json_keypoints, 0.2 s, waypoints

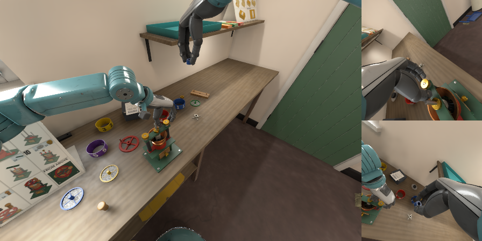R 537 -27 405, 0 0 -100, 87 50 0, 10, tips 15 35 124, 24 61 125, 6 59 125. L 510 62 175, 0 1 -100, -69 73 1, 36, tips 15 -21 124, 24 -72 125, 6 -72 125. Base. Head 0 45. Camera 166 0 523, 71 0 -71, 0 -100 0
{"right": {"points": [536.6, -26.8, 525.2, 523.7, -34.3, 405.2, 549.6, -19.4, 405.2], "thumb": [15.3, 35.1, 124.1], "index": [24.1, 60.7, 125.3], "middle": [6.2, 59.2, 125.0]}, "left": {"points": [510.4, 61.3, 295.1, 490.9, 82.8, 175.3, 529.7, 41.9, 174.9], "thumb": [15.3, -20.8, 124.4], "index": [24.1, -72.0, 125.2], "middle": [6.3, -72.4, 125.3]}, "base": [0.0, 0.0, 0.000], "head": [0.001, 0.785]}

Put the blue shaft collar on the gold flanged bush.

{"right": {"points": [536.8, -26.8, 525.0, 528.1, -31.9, 405.0, 545.5, -21.9, 405.0], "thumb": [15.7, 42.2, 122.0], "index": [23.0, 55.3, 124.5], "middle": [6.1, 57.2, 124.6]}, "left": {"points": [510.6, 61.2, 295.1, 484.4, 72.4, 175.1, 536.2, 49.9, 175.0], "thumb": [15.6, -20.4, 124.4], "index": [24.5, -72.2, 125.2], "middle": [6.3, -72.3, 125.3]}, "base": [-0.1, 0.1, 0.000]}
